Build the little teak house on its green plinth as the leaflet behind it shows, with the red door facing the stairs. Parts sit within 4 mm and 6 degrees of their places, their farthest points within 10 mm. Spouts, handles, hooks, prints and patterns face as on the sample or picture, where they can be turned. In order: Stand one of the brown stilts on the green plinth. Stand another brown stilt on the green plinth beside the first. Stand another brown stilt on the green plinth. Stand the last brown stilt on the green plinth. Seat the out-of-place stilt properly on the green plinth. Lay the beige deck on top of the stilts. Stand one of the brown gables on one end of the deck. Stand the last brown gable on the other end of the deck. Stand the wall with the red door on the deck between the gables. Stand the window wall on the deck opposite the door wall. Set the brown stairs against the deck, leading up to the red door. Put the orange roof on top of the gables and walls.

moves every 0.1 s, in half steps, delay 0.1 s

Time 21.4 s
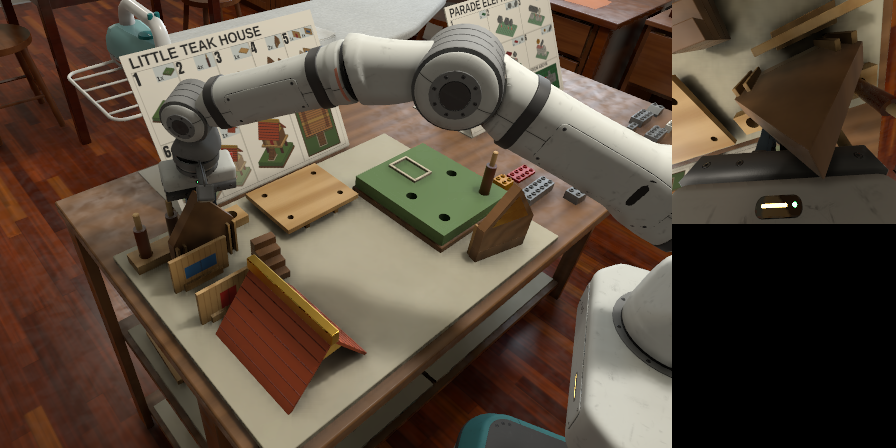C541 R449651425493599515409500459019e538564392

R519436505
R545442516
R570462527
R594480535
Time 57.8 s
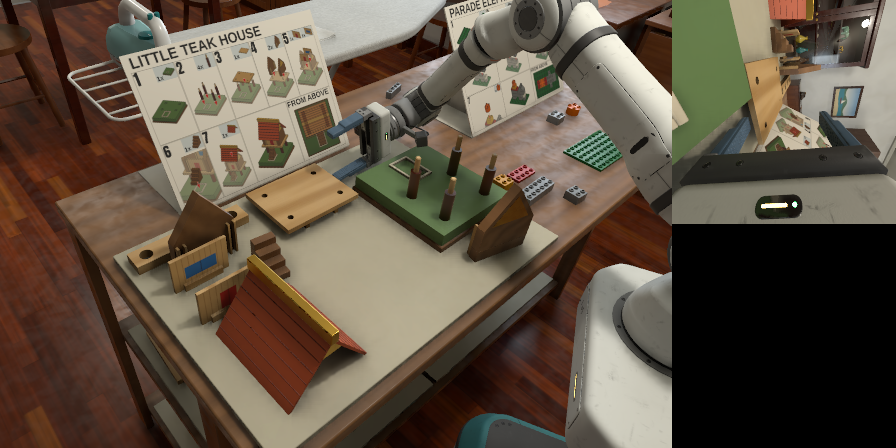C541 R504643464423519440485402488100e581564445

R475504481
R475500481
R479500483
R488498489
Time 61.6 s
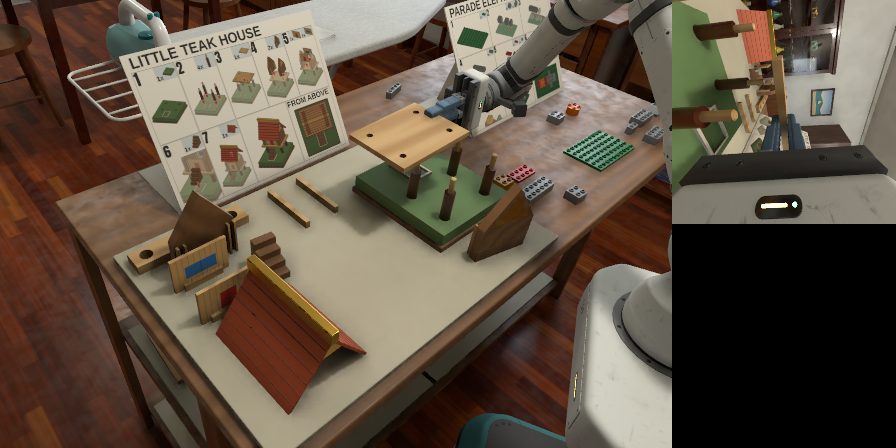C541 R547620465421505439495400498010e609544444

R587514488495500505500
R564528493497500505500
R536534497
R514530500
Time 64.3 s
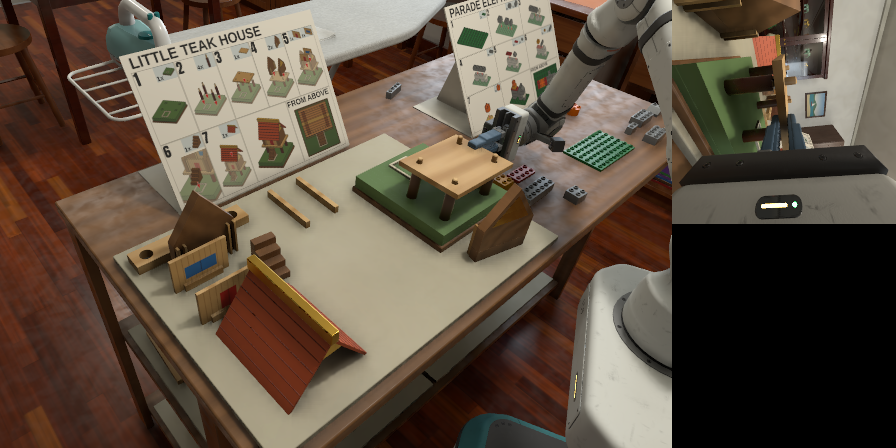C541 R569634462421497438501400504010e620555453

hold
hold
R498508502509504493500
R498510502515506490500
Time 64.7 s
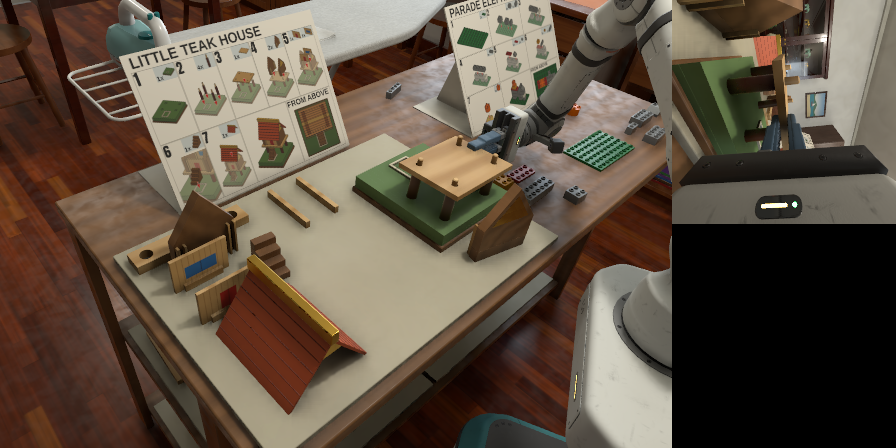C541 R569635462421497438501400504010e620556453

R496510503513506490500
hold
hold
R498510502
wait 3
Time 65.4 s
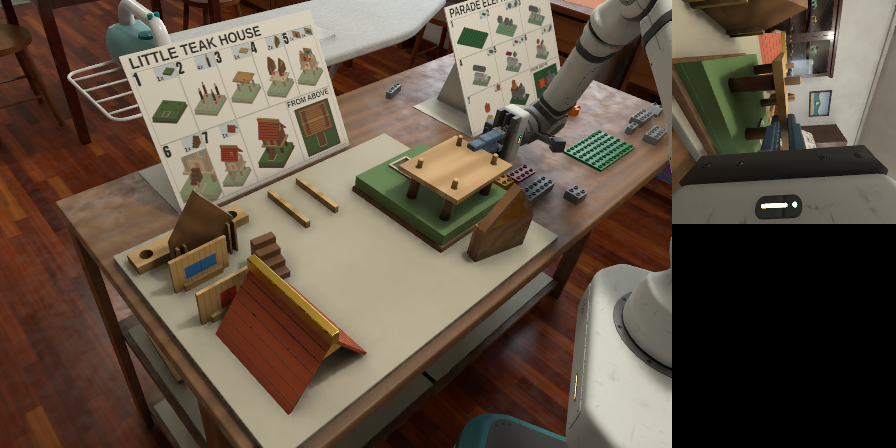C541 R569635462420501440499400500010e620554452

R498504502502502498500
R500502500500500500514
R500500500
hold
hold
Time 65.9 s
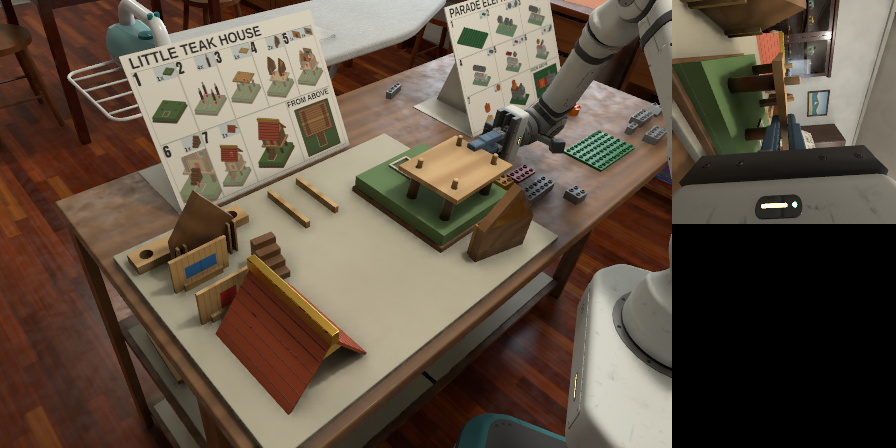C541 R569635462420500440500400501010e620554452

hold
hold
hold
hold
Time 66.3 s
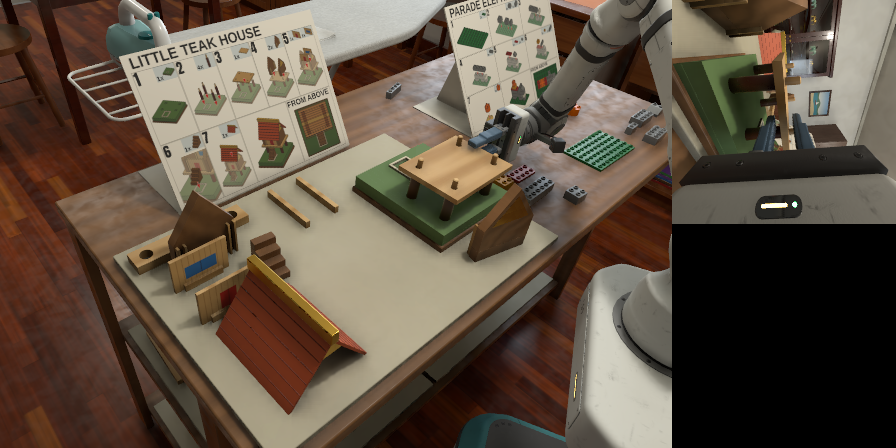C541 R569635462420501440499400500024e620554452

R512500511
R525498521
R545494536502498500500
R556484543504496499500
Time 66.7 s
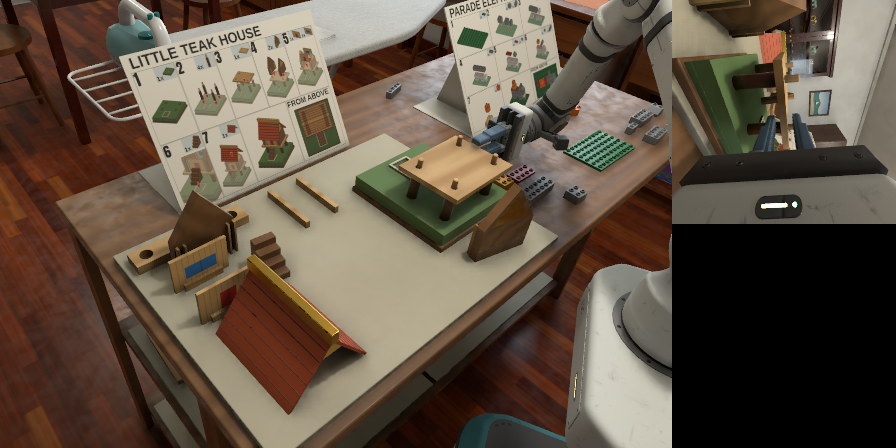C541 R572635464420501440499400500024e622554452

R548464538512490498500
R527444520520484499512
R489436495528478498500
R456442476532476498500
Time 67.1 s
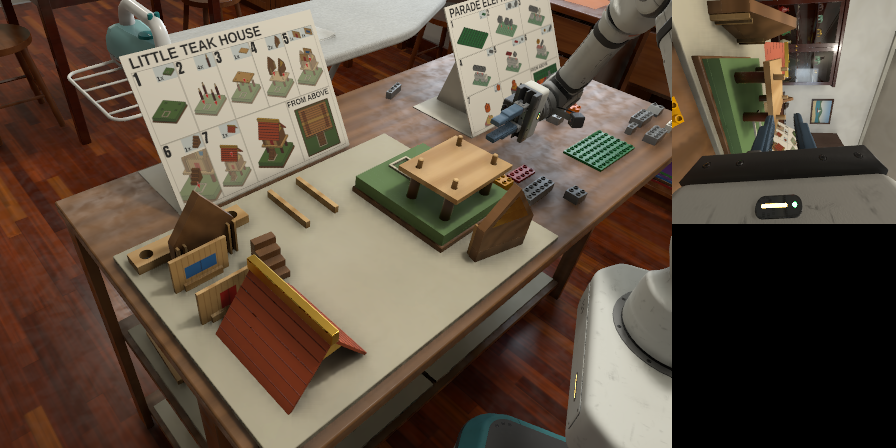C541 R580628471424507435498400492027e626552451

R430452461532474498500
R415460451532474498500
R410466450534476497500
R408468448534476497500
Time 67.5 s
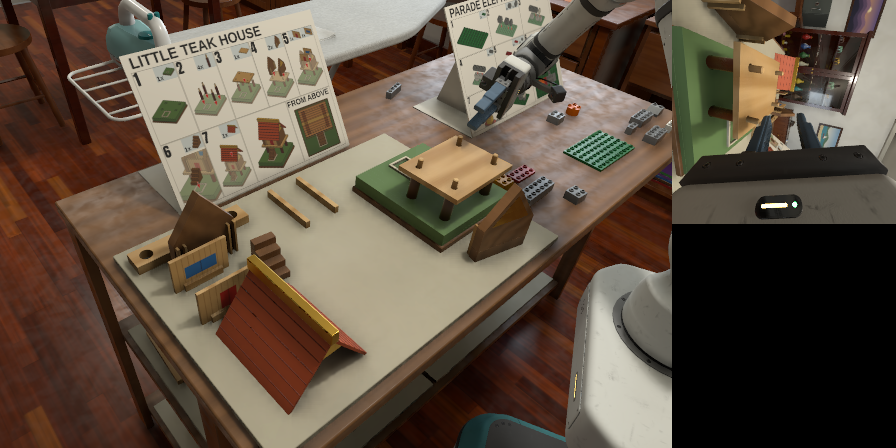C541 R566617463438526426500406467036e616540442

R408472448534476497500
R406476450532474498500
R406478450532474498500
R407478452534476497500
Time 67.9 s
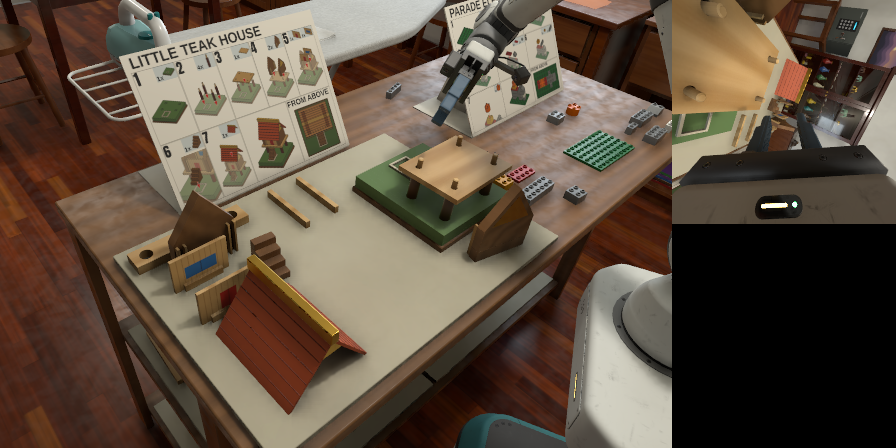C541 R550613454451542424505414449036e604531430

R406482450534476497500
R404484451534476497500
R403488453532474498500
R403488453534476499500
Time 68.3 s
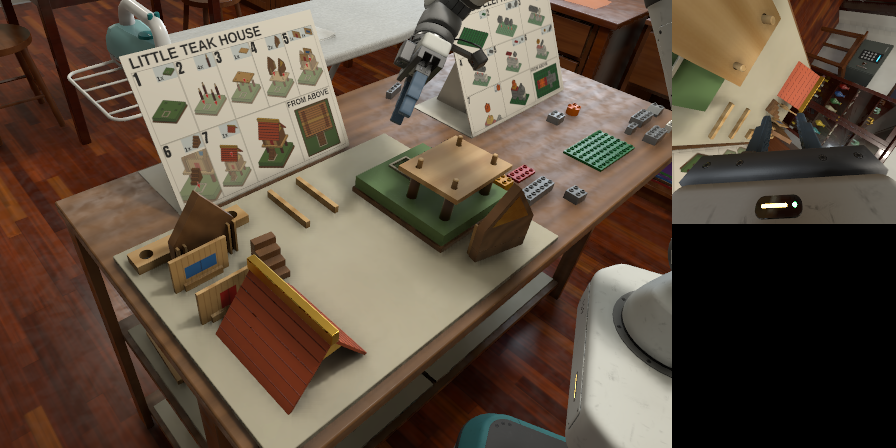C541 R531609444465561429514428432036e594526418

R405492453534476499500
R405494453534476497500
R403498453532476498500
R401500453532476498500
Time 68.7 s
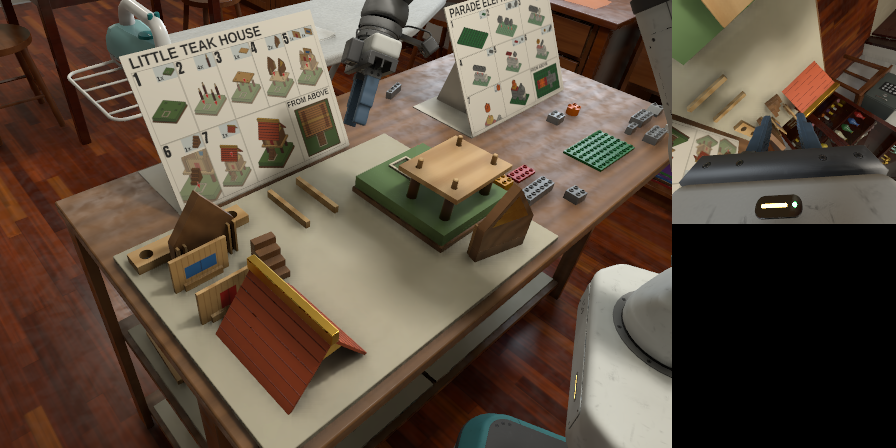C541 R509607433480579442528448420036e584525409

R403502453532474498500
R401506455534474497500
R401510455534476497500
R401510455534476499500
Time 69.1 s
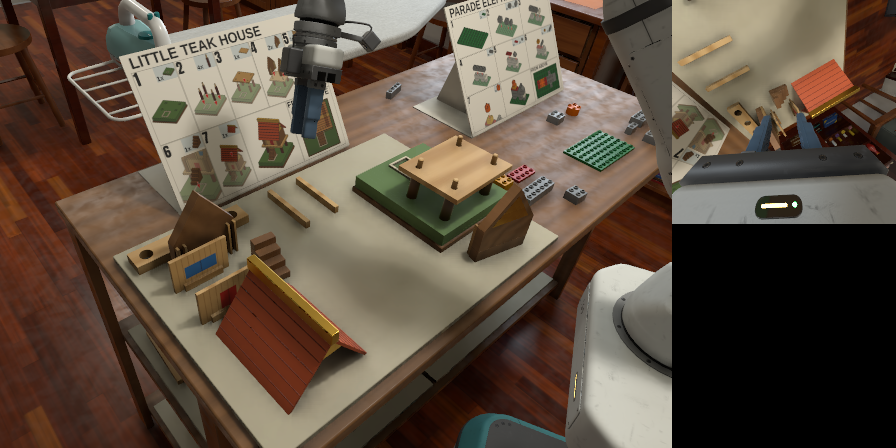C541 R492608425490589456541464416036e572528402

R401512455532476500500
R401516455532476498500
R401520457534476497500
R403522457534476497500
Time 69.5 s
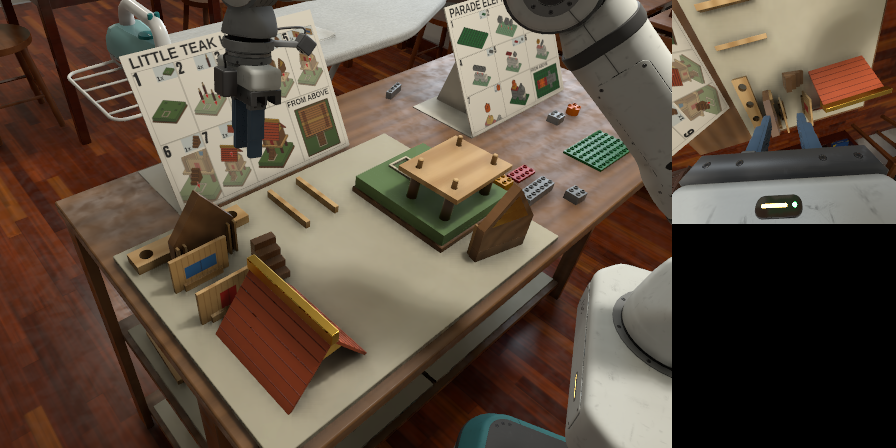C541 R472611416497597477555482418036e558537395

R418530463528478498500
R435538471522484499500
R462540485514490500500
R483534492
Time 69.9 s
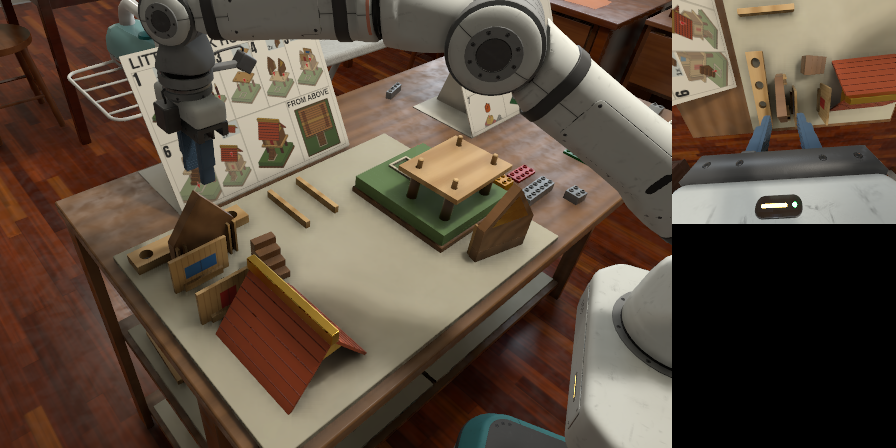C541 R453618408501600498567498426036e544551388

R496520499
R500508500
hold
hold
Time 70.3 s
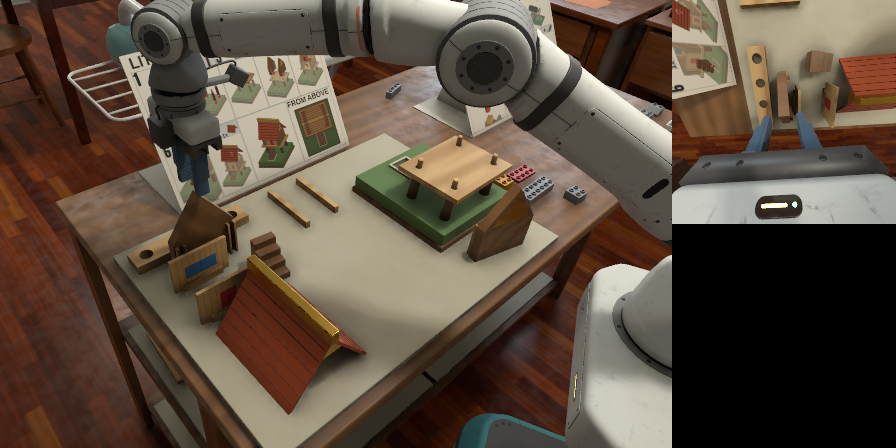C541 R452621408501600500568499427036e542554387

hold
hold
R500508500
R500520500
R502540500500498500500
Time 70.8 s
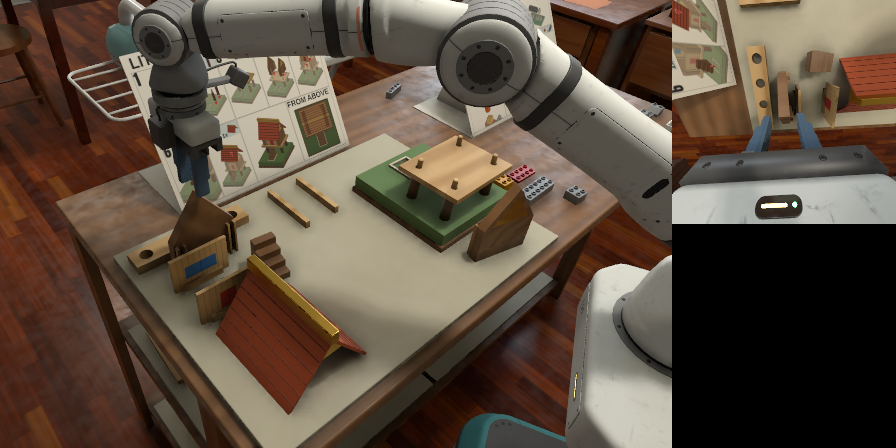C541 R452622408501600499568499427036e542554387

R502554500
R502562500
R500560500
R500548500
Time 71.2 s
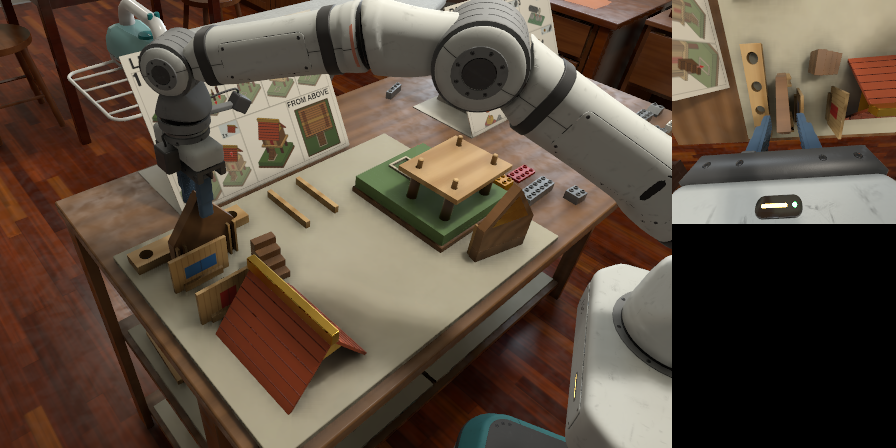C541 R452633408501600499569499427036e541556387

R500534500
R500516500
R500506500
hold
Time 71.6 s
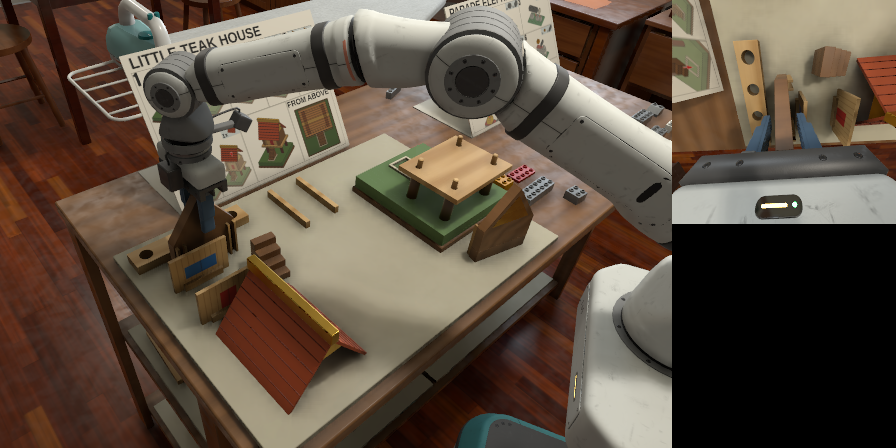C541 R452639408501600499569499427036e540558387

R500498500500500500464
hold
hold
hold
hold
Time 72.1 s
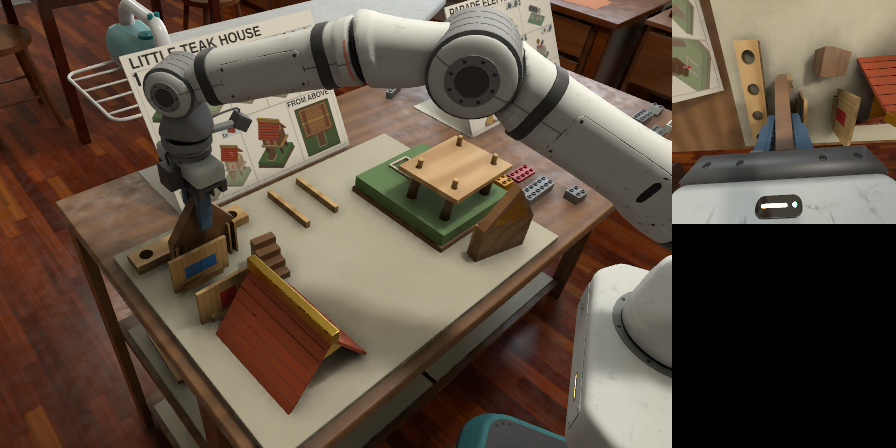C541 R452639408501600499569499427018e540559387

hold
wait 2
R502484500
R505468503500502500500
R518446514500508502500
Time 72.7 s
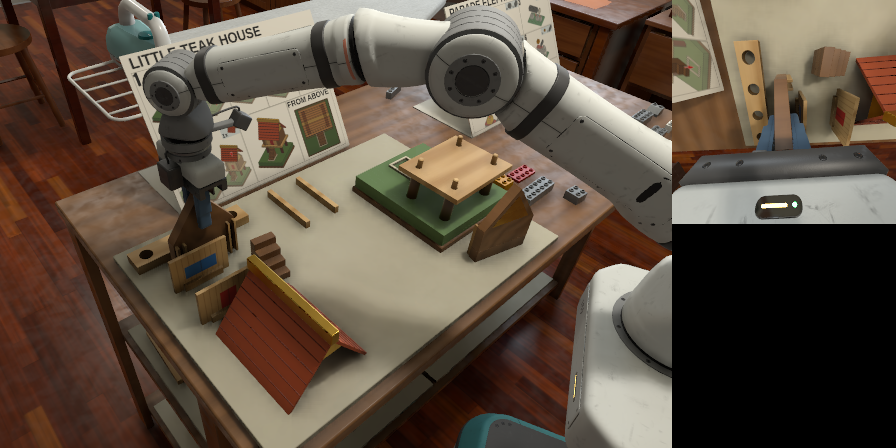C541 R452638408501600499568499427018e540558387

R536438529500516500500
R559438548500526500500
R577448560500534498500
R590456566500540498500
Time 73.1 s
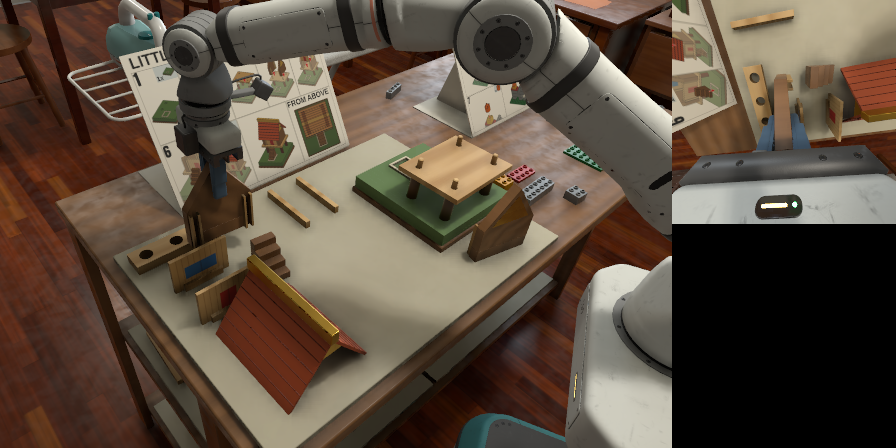C541 R459628413500600500561499420018e546549389

R596458564500540500500
R599460559500540500500
R600460555500540500500
R604462550500542498500
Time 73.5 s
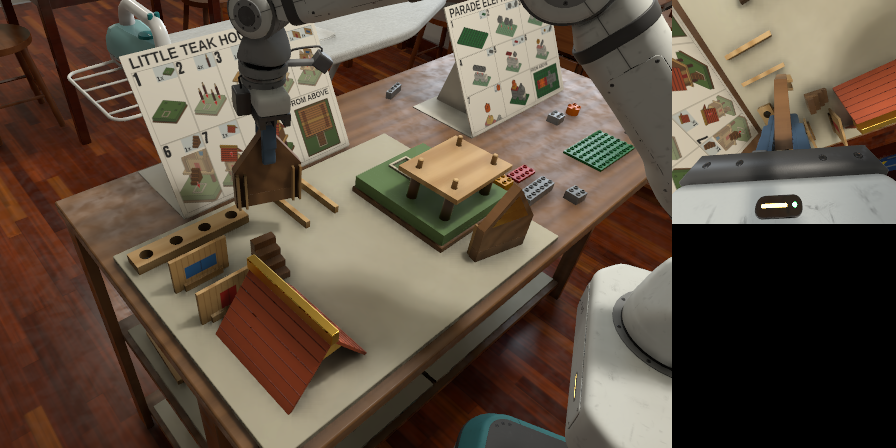C541 R480619427500600499533499406018e560534393

R605464546500540498500
R609466542500540498500
R610468539500540500500
R612470537500540500500
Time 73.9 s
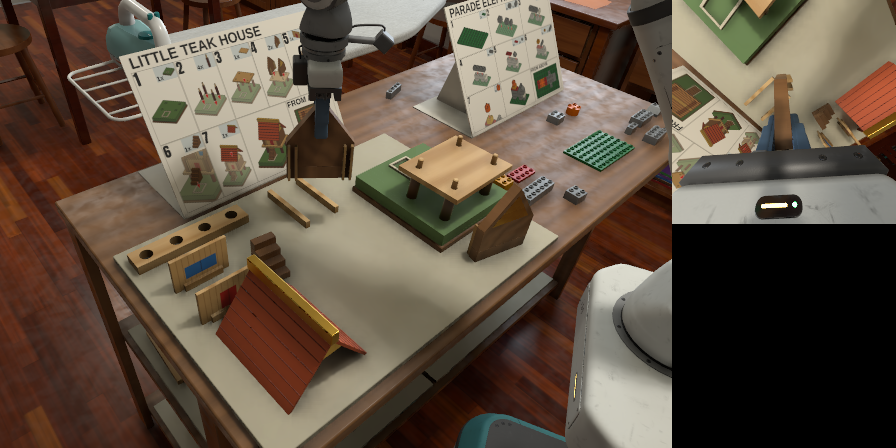C541 R499613435500600499509499400018e575523394

R612470537500540498500
R612472535502540498500
R614474535502540498500
R616476532500540500500
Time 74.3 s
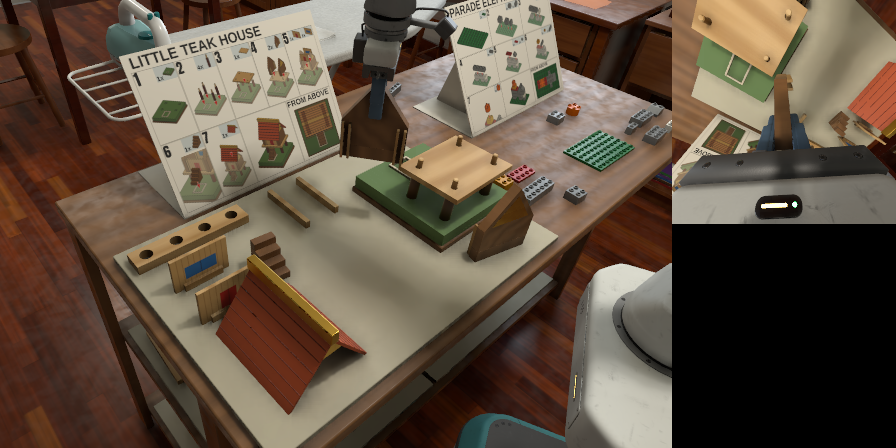C541 R524606444500600500477500403018e591514392

R614478533500542500500
R614482535500542498500
R614484535500540498500
R614486537500540498500
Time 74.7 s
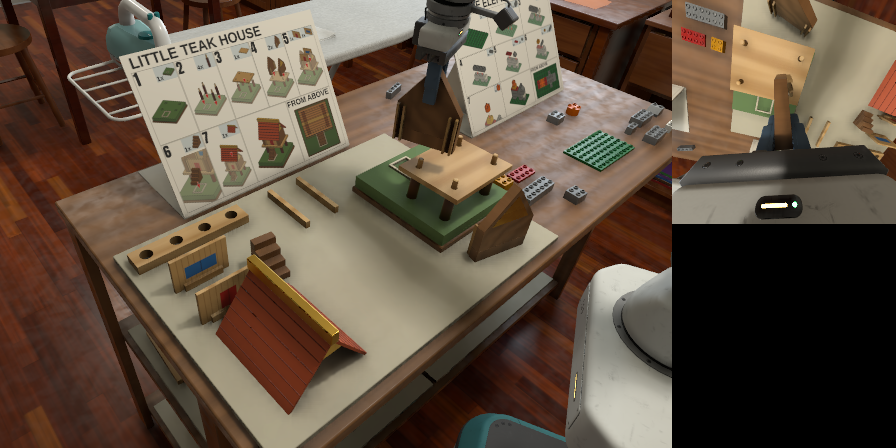C541 R547602450500600499450500413018e604509388

R610488539500538500500
R594502535500534500500
R573516528500526498500
R541528517502516498500
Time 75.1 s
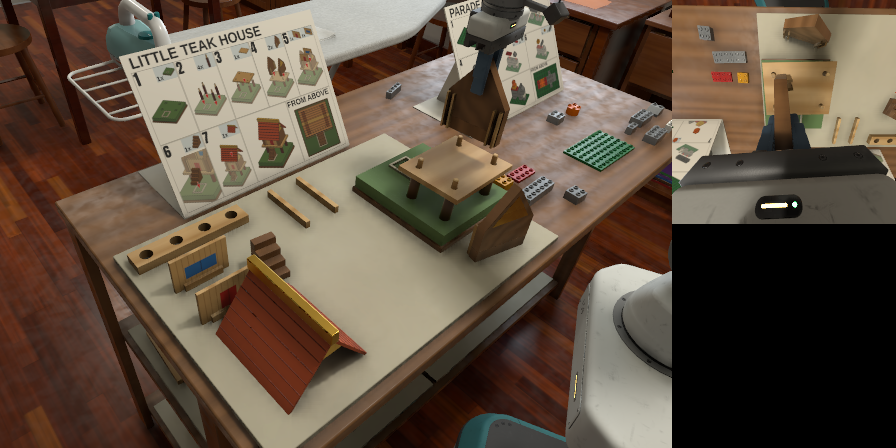C541 R568602457499600499430499429018e613507385

R517530508
R504520501
hold
R500500500
